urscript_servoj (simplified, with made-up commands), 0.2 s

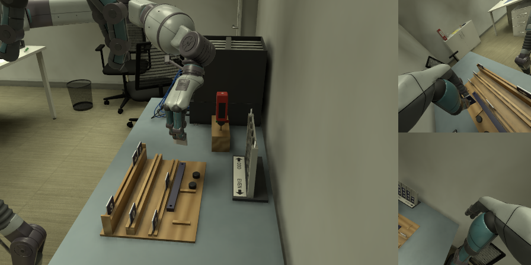R joints 16 124 23 119 101 -58 45, 605 -339 1339, 0 0 -100, 100 0 0, 119, tips 21 -14 152, 30 130 154, 6 130 155. L joints 113 44 -102 95 125 -59 -67, 679 99 991, 1 -2 -100, 24 97 -1, 0, tips 21 -47 153, 30 -66 154, 6 -68 154. Torso joints 490. Base. Camera 808 -720 1433, -7 88 -47, 100 8 0
right: servoj([0.2713, 2.1629, 0.4073, 2.0786, 1.7702, -1.0066, 0.7841])
right: rq_move(0)
right: set_thumb([0.021, -0.014, 0.152])
right: set_index([0.030, 0.130, 0.154])
right: set_middle([0.006, 0.130, 0.155])
left: servoj([1.9738, 0.7737, -1.7850, 1.6586, 2.1741, -1.0214, -1.1691])
left: rq_move(255)
left: set_thumb([0.021, -0.047, 0.153])
left: set_index([0.030, -0.066, 0.154])
left: set_middle([0.006, -0.068, 0.154])
set_torso([0.490])
set_base([0.000, 0.000, 0.0000])

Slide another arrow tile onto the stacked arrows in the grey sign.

right: servoj([0.2761, 2.1623, 0.4085, 2.0784, 1.7721, -1.0094, 0.7829])
left: servoj([2.0082, 0.7871, -1.8043, 1.6660, 2.1422, -0.9323, -1.0195])
left: rq_move(254)
left: set_thumb([0.023, -0.059, 0.148])
left: set_index([0.029, -0.058, 0.151])
left: set_middle([0.007, -0.063, 0.152])
set_torso([0.489])
